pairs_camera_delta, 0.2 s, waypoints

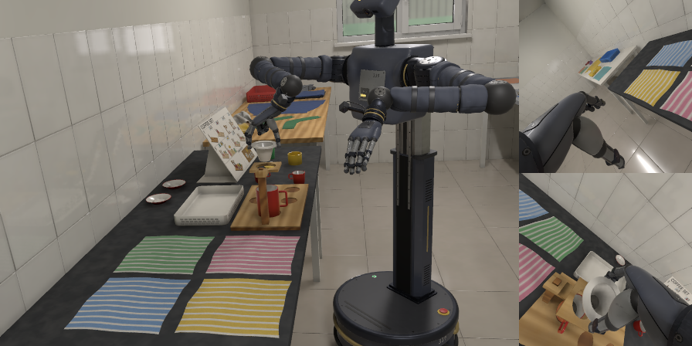R 17 -99 1712, 8 95 31, -98 2 18, 83, tips 15 -2 125, 23 98 125, 6 95 125, -10 43 56, -22 41 51. L 266 -14 1352, -6 99 10, 53 -5 84, 96, tips 15 12 123, 21 -104 125, 4 -106 126, -13 -106 122, -28 -104 102. Base. Camera 706, -8 -95 -31

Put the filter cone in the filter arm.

R: position x=+2 y=+4 z=-5 rotation rx=-0.2 ry=-0.1 rz=+0.0 grip=-14 thumb thumb_x=+0 thumb_y=+15 thumb_z=+1 index index_x=+0 index_y=-7 index_z=+2 middle middle_x=+0 middle_y=-7 middle_z=+0 ring ring_x=+0 ring_y=+0 ring_z=+0 little little_x=+1 little_y=-2 little_z=+2 | L: position x=+1 y=-1 z=-1 rotation rx=+0.1 ry=+0.5 rz=+0.3 grip=-1 thumb thumb_x=+0 thumb_y=+0 thumb_z=+0 index index_x=+0 index_y=-2 index_z=+0 middle middle_x=+0 middle_y=+0 middle_z=+0 ring ring_x=+0 ring_y=+1 ring_z=+0 little little_x=+0 little_y=-1 little_z=-1 | base forward=+0 left=+0 turn_left=+0.0
